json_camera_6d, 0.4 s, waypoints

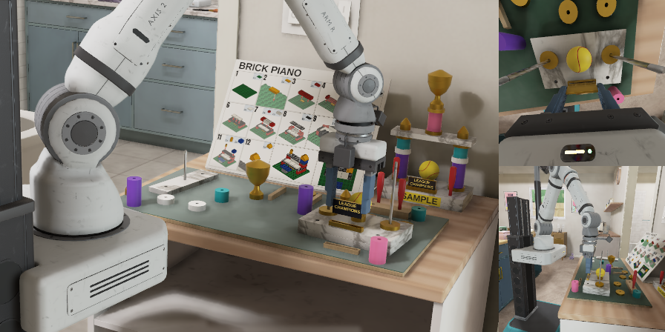R 179 67 1507, -4 96 29, 86 18 -48, 58. Base. Camera 568, 5 -96 -28
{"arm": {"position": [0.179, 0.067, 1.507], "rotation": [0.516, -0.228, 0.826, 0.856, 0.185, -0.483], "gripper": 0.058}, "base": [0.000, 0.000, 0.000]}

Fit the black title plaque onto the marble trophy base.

{"arm": {"position": [0.179, 0.072, 1.507], "rotation": [0.514, -0.292, 0.807, 0.857, 0.132, -0.498], "gripper": 0.053}, "base": [0.001, 0.000, 0.000]}
